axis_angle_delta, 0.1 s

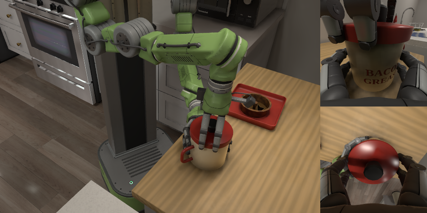R 579 -19 114, 0 0 -100, 72 -70 0, 106, tips 18 -62 147, 18 61 147, -18 62 147, -18 -62 147. L 574 -18 47, 92 -39 -4, -39 -92 0, 102, tips 18 60 147, 18 -58 147, -18 -58 147, -18 60 147. Base. Camera 1003 -410 662, -68 36 -64, 47 88 0

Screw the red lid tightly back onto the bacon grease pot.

right position: 0.0 0.0 -0.2; rotation: -0.01 0.02 -1.00 3.8; gripper: 9.1; thumb: -0.2 3.6 -0.1; index: 0.5 -6.0 -0.8; middle: 0.5 -5.5 -0.6; ring: 0.5 6.0 -0.7
left position: 0.0 0.0 -0.1; rotation: 0.05 0.33 0.94 0.3; gripper: 8.7; thumb: 0.0 -3.8 -0.2; index: 0.0 5.6 -0.9; middle: 0.0 5.7 -1.0; ring: 0.0 -5.8 -0.9
base: 0.0 0.0 0.0
